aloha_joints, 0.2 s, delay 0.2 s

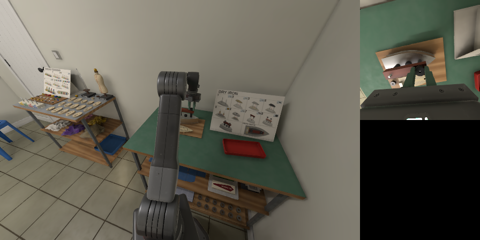R joints 24 50 44 0 85 16, 632 -328 137, 0 0 -100, -64 -77 0, 23. Torso joints 346. Camera -84 -26 603, 77 -23 -60, -28 -96 0
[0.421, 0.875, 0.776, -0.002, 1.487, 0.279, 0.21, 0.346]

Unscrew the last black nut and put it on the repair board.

[0.421, 0.873, 0.780, 0.000, 1.486, -0.612, 0.00, 0.346]
